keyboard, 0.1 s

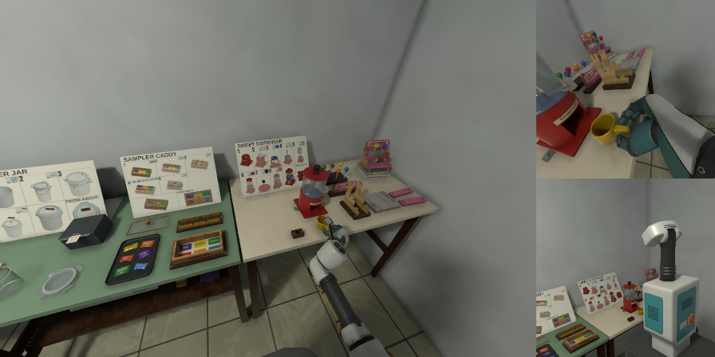R 270 647 508, -20 61 76, 97 1 25, 18, tips 15 29 124, 24 62 125, 6 62 126, -10 40 66, -21 39 59. Base. Camera 681, 0 59 81, 100 0 0

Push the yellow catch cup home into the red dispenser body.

> x9 thumb 0 1 0 index 0 -2 0 middle 0 -2 0
